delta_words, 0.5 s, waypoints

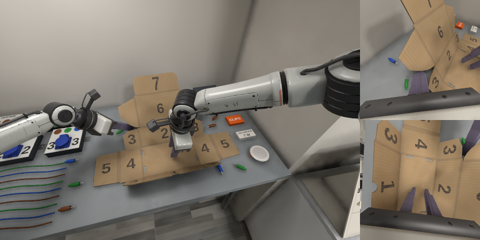R -25 518 348, -16 98 15, -19 -18 96, 30. L -205 505 445, 49 74 46, 79 -16 -59, 0. Base. Camera 545, 0 72 70, 100 0 0

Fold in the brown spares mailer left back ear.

R right 19 down 19 tipnear 11 ccw 1 L down 1 tipaway 0 open 1 B500500500
